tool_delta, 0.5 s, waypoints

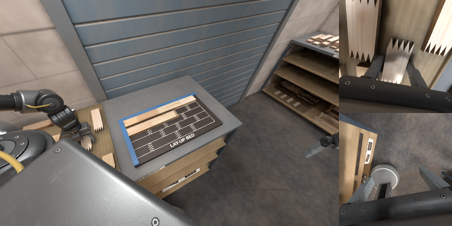R 509 416 162, 0 100 0, 88 0 -48, 110. L -437 626 352, 0 100 0, 89 0 45, 58. Base. Head 29 49. Camera 647, 0 75 66, 100 0 0

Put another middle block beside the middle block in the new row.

R501500499 L500500490500500500475 B500500500 E498500
